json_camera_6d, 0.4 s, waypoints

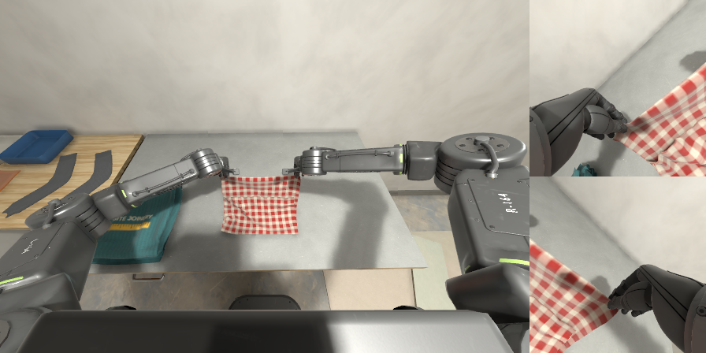R 126 -7 691, 1 61 79, -1 -79 61, 0, tips 13 34 106, 18 44 106, 6 44 107, -10 38 102, -24 40 92. L -150 -6 688, 1 60 80, 1 80 -60, 0, tips 12 -35 106, 18 -44 106, 4 -42 106, -11 -38 102, -23 -40 92. Base. Head 0 52. Camera 1530, 0 -61 -79
{"right": {"position": [0.126, -0.007, 0.691], "rotation": [-1.000, 0.011, 0.000, -0.008, -0.793, 0.610], "gripper": 0.000, "thumb": [0.013, 0.034, 0.106], "index": [0.018, 0.044, 0.106], "middle": [0.006, 0.044, 0.107], "ring": [-0.010, 0.038, 0.102], "little": [-0.024, 0.040, 0.092]}, "left": {"position": [-0.150, -0.006, 0.688], "rotation": [1.000, -0.014, 0.001, 0.012, 0.796, -0.605], "gripper": 0.000, "thumb": [0.012, -0.035, 0.106], "index": [0.018, -0.044, 0.106], "middle": [0.004, -0.042, 0.106], "ring": [-0.011, -0.038, 0.102], "little": [-0.023, -0.040, 0.092]}, "base": [0.000, 0.000, 0.000], "head": [0.000, 0.906]}

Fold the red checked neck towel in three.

{"right": {"position": [0.125, -0.069, 0.636], "rotation": [-1.000, 0.012, -0.001, -0.010, -0.809, 0.587], "gripper": 0.000, "thumb": [0.017, 0.074, 0.084], "index": [0.016, 0.023, 0.095], "middle": [0.004, 0.031, 0.100], "ring": [-0.010, 0.038, 0.102], "little": [-0.024, 0.040, 0.092]}, "left": {"position": [-0.150, -0.067, 0.633], "rotation": [1.000, -0.012, 0.005, 0.012, 0.811, -0.585], "gripper": 0.000, "thumb": [0.017, -0.074, 0.084], "index": [0.015, -0.021, 0.094], "middle": [0.004, -0.030, 0.100], "ring": [-0.011, -0.038, 0.102], "little": [-0.023, -0.040, 0.092]}, "base": [0.000, 0.000, 0.000], "head": [-0.001, 0.906]}
